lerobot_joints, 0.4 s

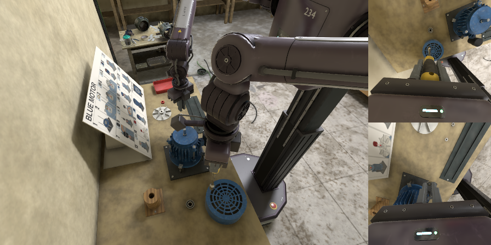R joints 97 33 -126 102 -57 0 40, 447 -161 194, 0 0 -100, -90 -44 0, 9. L joints 131 49 -130 113 -73 21 123, 447 247 386, -1 -1 -100, -42 -91 1, 33. Torso joints 911. Base. Camera 570 474 821, -13 -65 -75, -97 23 -3
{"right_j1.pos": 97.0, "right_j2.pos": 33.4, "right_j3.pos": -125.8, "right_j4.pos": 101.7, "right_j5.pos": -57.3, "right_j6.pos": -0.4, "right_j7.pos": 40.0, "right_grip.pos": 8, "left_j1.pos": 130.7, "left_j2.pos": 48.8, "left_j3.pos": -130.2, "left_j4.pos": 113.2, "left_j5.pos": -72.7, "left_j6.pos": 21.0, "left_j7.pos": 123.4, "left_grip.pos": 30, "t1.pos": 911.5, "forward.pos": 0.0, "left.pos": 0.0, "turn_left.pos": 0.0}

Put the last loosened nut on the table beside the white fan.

{"right_j1.pos": 85.6, "right_j2.pos": 46.4, "right_j3.pos": -122.1, "right_j4.pos": 94.3, "right_j5.pos": -54.8, "right_j6.pos": -5.5, "right_j7.pos": 30.9, "right_grip.pos": 0, "left_j1.pos": 131.0, "left_j2.pos": 48.6, "left_j3.pos": -130.5, "left_j4.pos": 113.2, "left_j5.pos": -72.6, "left_j6.pos": 21.2, "left_j7.pos": 123.5, "left_grip.pos": 0, "t1.pos": 911.1, "forward.pos": 0.0, "left.pos": -0.1, "turn_left.pos": 0.0}
